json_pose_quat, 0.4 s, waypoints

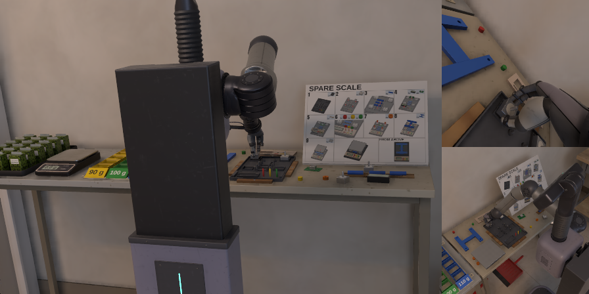R 596 -8 33, 0 0 -100, 100 0 0, 25, tips 13 20 104, 21 57 105, 5 57 105, -8 36 48. Base. Camera -1205 -491 550, 92 31 -25, 30 -95 -8
{"arm": {"position": [0.596, -0.008, 0.033], "rotation": [0.000, 0.707, 0.708, -0.001], "gripper": 0.025, "thumb": [0.013, 0.020, 0.104], "index": [0.021, 0.057, 0.105], "middle": [0.005, 0.057, 0.105], "ring": [-0.008, 0.036, 0.048]}, "base": [0.000, 0.000, 0.000]}

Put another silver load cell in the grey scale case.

{"arm": {"position": [0.597, -0.011, 0.026], "rotation": [0.000, 0.720, 0.694, -0.001], "gripper": 0.011, "thumb": [0.014, 0.034, 0.101], "index": [0.020, 0.049, 0.103], "middle": [0.005, 0.051, 0.102], "ring": [-0.008, 0.035, 0.048]}}
